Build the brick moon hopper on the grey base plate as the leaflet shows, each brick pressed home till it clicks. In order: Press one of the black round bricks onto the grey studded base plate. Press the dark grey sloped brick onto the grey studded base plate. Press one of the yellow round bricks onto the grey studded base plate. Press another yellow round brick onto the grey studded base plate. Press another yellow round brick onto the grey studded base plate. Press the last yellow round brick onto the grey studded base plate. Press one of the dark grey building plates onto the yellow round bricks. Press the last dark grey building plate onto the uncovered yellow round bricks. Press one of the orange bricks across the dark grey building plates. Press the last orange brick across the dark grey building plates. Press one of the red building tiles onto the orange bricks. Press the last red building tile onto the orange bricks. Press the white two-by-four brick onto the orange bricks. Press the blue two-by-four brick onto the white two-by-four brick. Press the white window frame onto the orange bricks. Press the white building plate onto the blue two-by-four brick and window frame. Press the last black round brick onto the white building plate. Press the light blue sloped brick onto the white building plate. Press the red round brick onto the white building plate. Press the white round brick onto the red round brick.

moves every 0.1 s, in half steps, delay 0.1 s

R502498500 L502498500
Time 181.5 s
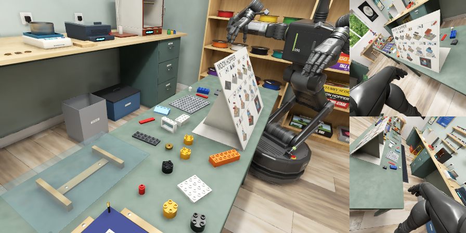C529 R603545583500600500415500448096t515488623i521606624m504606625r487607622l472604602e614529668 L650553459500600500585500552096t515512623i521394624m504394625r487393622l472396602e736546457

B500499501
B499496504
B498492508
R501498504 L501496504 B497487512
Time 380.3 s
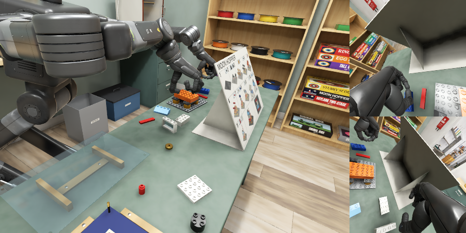C529 R515570413501600499598499518024t517519606i516574608m506543574r490540566l478539559e457520333 L546581492500600500400500504000t518462607i519449608m506457574r490460566l479461559e462538547

L488514498500546500500
L490528498500534500500t500500499i500502499
L492548498500518500500t501498498i501504498m500500498r500500498l500500499
L494558499m500500497r500500497l500500498
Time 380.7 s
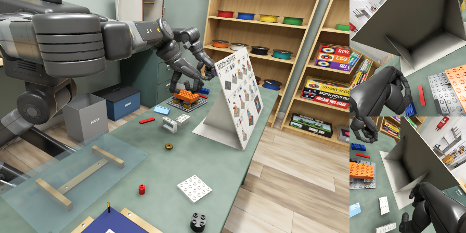C529 R515570413501600499598500518024t517519606i516574608m506543574r490540566l478539559e457520333 L544583492500600500407500537000t517460607i519448608m506457574r490460566l479461559e459539550

L496550497t500498499m500500497r500500497l500500497
L496532497i500502499m500500497r500500497
L496514497m500500497r500499498l500499498
Lr500499498
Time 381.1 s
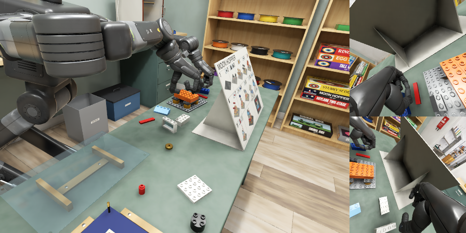C529 R515570413501600499598500518024t517519606i516574608m506543574r490540566l478539559e457520333 L544593492500600500408500540000t517461606i519449608m507457571r490460563l478461556e458544550

Lm500500498
hold
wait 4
L496514497
L496528499
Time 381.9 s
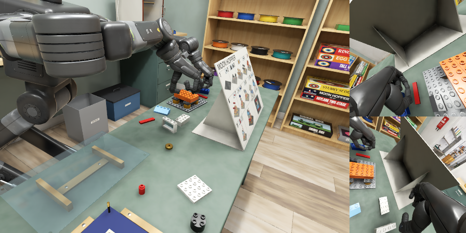C529 R515570413501600499598500518024t517519606i516574608m506543574r490540566l478539559e457520333 L544593492500600500408500540000t517461606i519449608m507456568r490459561l478460555e458544550

L496540499i500501499
L496542499t500499499e504514493
L496538497
L496528497i501501499
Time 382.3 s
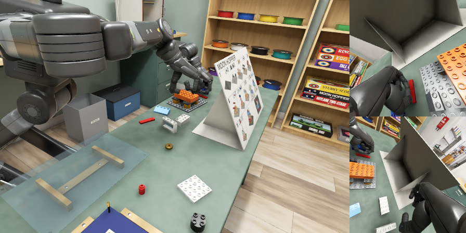C529 R515570413501600499598500518024t517519606i516574608m506543574r490540566l478539559e457520333 L543601493500600500408500540000t517461606i519449608m507456568r490459561l478460555e458546550

L496522497
L498518498
L504512499
L511512498t501496498i500503499r500499499l501500499
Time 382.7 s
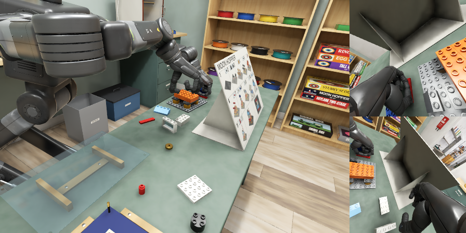C529 R515570413501600499598499518024t517519606i516574608m506543574r490540566l478539559e457520333 L544604492500600500408501540000t517461606i520450606m507457568r490459561l478460555e458548549

L527510497t501496499m500499498r500499498l501500498
L539510498r500499498
L535510497m500499498r500499498
L523510498m500500498l500499499
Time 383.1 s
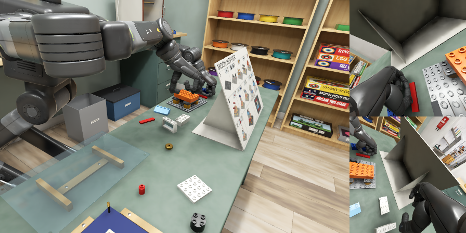C529 R515570413501600499598500518024t517519606i516574608m506543574r490540566l478539559e458520333 L550605492500600500408500540000t517461605i520450607m507456566r490458559l479459553e461548545

L509500498i500503499r499499499
L500496498
L496488497r500500499
L496476497
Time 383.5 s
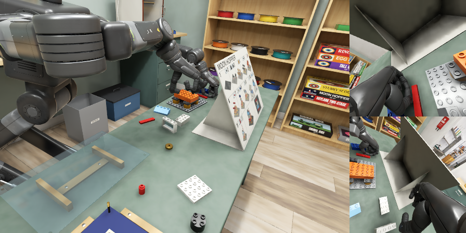C529 R515570413501600499598499518024t517519606i516574608m506543574r490540566l478539559e458520333 L553605492500600500408500540000t517461606i519450607m507456565r490457558l478458553e463549543

L496464499t500500499i500498499m500500502r500501501l501501501
L496458499t500507501i499489501m500501505r500502503l500500503
L496470497t500512501i498484500m500503506r500502507l500501504
Lt500511501i498486501m500500507r500501506l500501503
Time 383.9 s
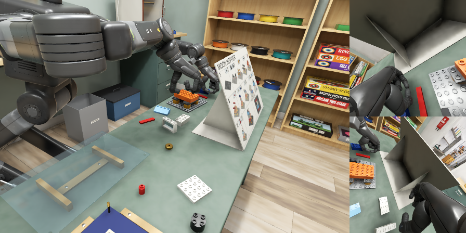C529 R515570413501600499598499518024t517519606i516574608m506543574r490540566l478539559e457520333 L553598492500600500408500540000t517464606i519443608m507457568r490459560l478459554e463546544

L496500497t500507500l500501502
Lr500500502l500500502
Ll500500502
L496496497r500500501
L496490497
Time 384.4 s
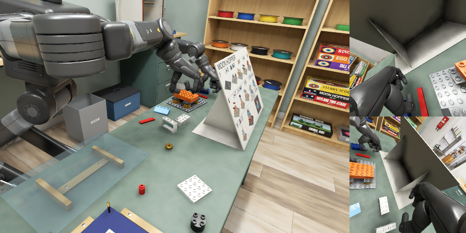C529 R515570413501600499598500518024t517519606i516574608m506543574r490540566l478539559e457520333 L553598492500600500408500540014t517473607i517432608m507456574r490460566l478460558e463546544

L496474497500496500500l501501501
L496456497500486500500e507478497
L496450497500472500500
L495460497500456500500
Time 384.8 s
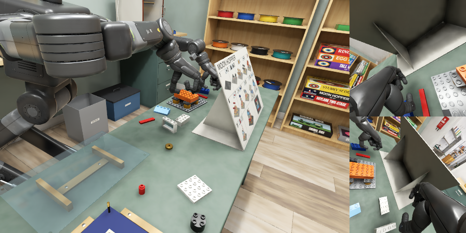C529 R515570413501600499598500518024t517519606i516574608m506543574r490540566l478539559e457520333 L553593492500600500407500536014t517473607i517432608m507456574r490460566l479461559e463543544

L495478497500444500500
L495490497502436500500
L495498497502432500500
L496500497500432500500
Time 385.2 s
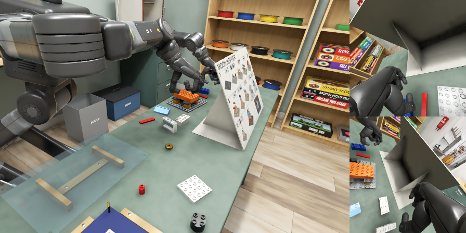C529 R515570413501600499598499518024t517519606i516574608m506543574r490540566l478539559e457520333 L552587492500600500400500501014t517473607i517432608m507456574r490460566l479461559e465540542

L496502497500434500500e525500456
L495502497500432500500
L495500497502434500500
L495500497502436500500
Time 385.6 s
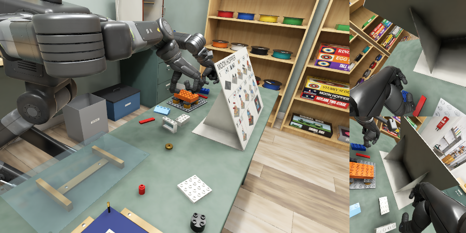C529 R515570413501600499598499518024t517519606i516574608m506543574r490540566l478539559e457520333 L552587492500600499410500456014t517473607i517432608m507456574r490460566l479461559e470540535

L496500499502444500500
L496502497500458500500
L496508497500476500500
L496518497500488500500
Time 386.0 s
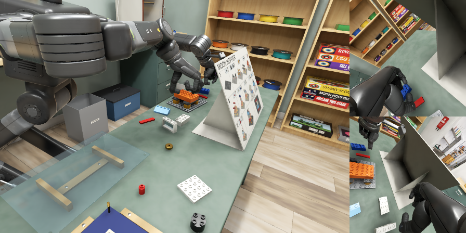C529 R515570413501600499598500518024t517519606i516574608m506543574r490540566l478539559e458520333 L552587492500600500434500425014t517473607i517432608m507456574r490460566l479461559e474541525

L496520499
L496518499
hold
hold
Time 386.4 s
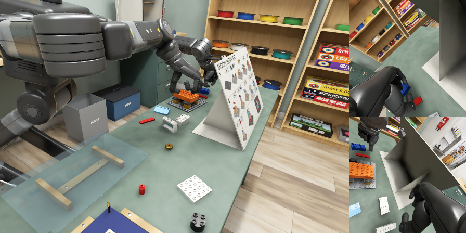C529 R515570413501600499598500518024t517519606i516574608m506543574r490540566l478539559e458520333 L552591492500600500438500422014t517473607i517432608m507456574r490460566l479461559e474542524

L498500498
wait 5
L496494497t500495500i501505500
L496484499500502500500e502488500
L494464499500510500500i501505500
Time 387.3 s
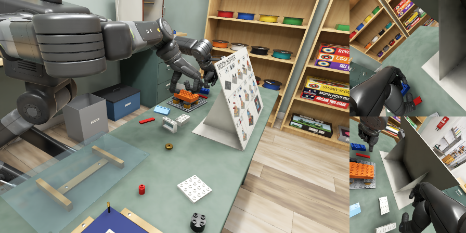C529 R515570413501600499598500518024t517519606i516574608m506543574r490540566l478539559e458520333 L552591492500600500438500422013t517473607i517433608m507456574r490460566l479461559e474542523

L492452498500520500500t500498500i500505500
L488454498500536500500i500505500
L486470499500552500500t500498500i500505500
L484484501500562500500t500497500i501506500
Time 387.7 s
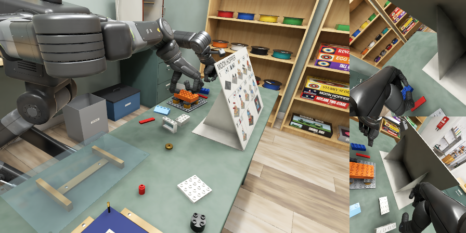C529 R515570413501600499598499518024t517519606i516574608m506543574r490540566l478539559e458520333 L551583492500600500428500431005t517468607i518440608m507456574r490460566l479461559e473538528

L482494498500566500500t500497500i501505500e470500559
L482500498500568500500t500497500i501506500e469500555
L482500498500568500500t500497499i500504499e468502551
L482500498498568500500t500497499e469506545
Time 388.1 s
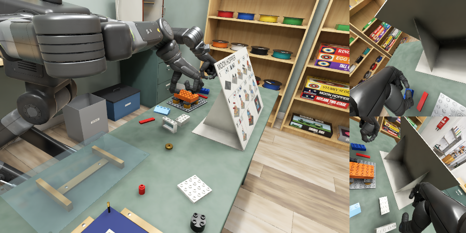C529 R515570413501600499598500518024t517519606i516574608m506543574r490540566l478539559e458520333 L548581492500600500405500469000t517465607i519447608m507456574r490460566l479461559e467537540

L482502498498566500500t500497500
L484502499500566500500t500496500
L484502499500562500500t500496500
L488512498500548500500t500495500
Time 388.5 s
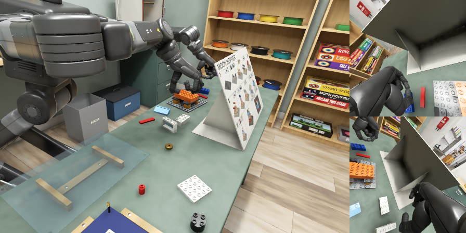C529 R515570413501600499598500518024t517519606i516574608m506543574r490540566l478539559e458520333 L545581492500600500401500515000t517461607i519449608m507456574r490460566l479461559e461538548

L490528498500532500500t500498499i500503499r500500499l500500499
L493548496500518500500i501503498m500500497r500500497l500500498
L494560499l500500497
L496550499t501498498m500500497r500500497
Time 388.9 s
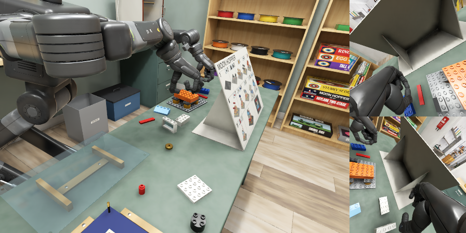C529 R515570413501600499598499518024t517519606i516574608m506543574r490540566l478539559e457520333 L543586492500600500408500540000t517460607i519449608m507456573r490460565l479461558e459541550

L496532497m500500497r500499498l500499498
L496514497r500499498
hold
Lt500498499
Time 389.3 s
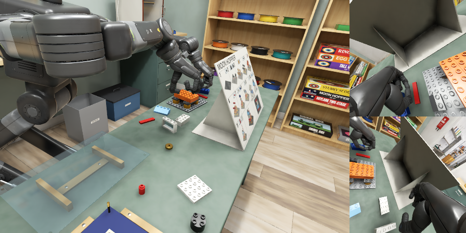C529 R515570413501600499598500518024t517519606i516574608m506543574r490540566l478539559e457520333 L543593492500600500409500540000t518460606i520449607m507456569r490459562l479460556e458544550

hold
Li500502499r500500499
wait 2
Ll500500499
hold
Lt500499499
hold
Li500501499
L496502497
L498512498e503502495
L498526500
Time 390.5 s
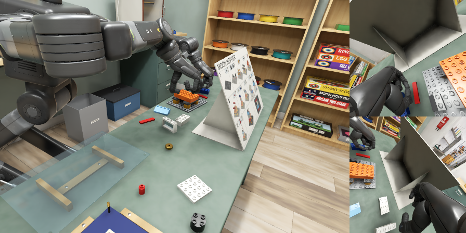C529 R515570413501600499598500518024t517519606i516574608m506543574r490540566l478539559e457520333 L543593492500600500409500540000t517461606i519449607m507456569r490459560l478460555e458544550

L498536500
L496542497
L496538497
L496530497i500502499
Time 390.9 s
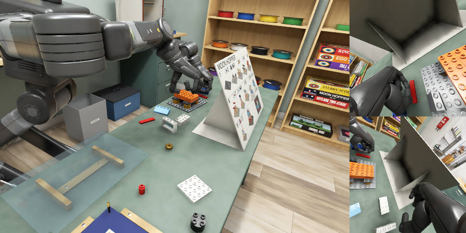C529 R515570413501600499598500518024t517519606i516574608m506543574r490540566l478539559e457520333 L544600493500600500409500540000t517461606i519449607m507456569r490459560l478460555e458546550

L496524497
L498518498
L504512499
L513510498t500497499i500502500
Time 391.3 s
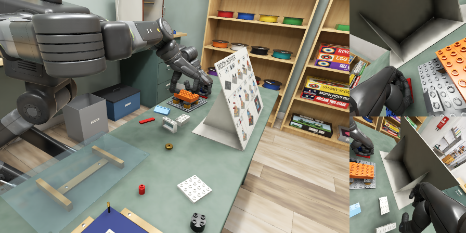C529 R515570413501600499598499518024t517519606i516574608m506543574r490540566l478539559e457520333 L544604492500600500408500540000t517461606i520450606m507456568r490459560l478460555e458548549

L527510497t500496499m500500498r500499499
L539510498t501495499i501503500m500500497r500499498l500499498
L535510499
L521510498i500503499r499499498
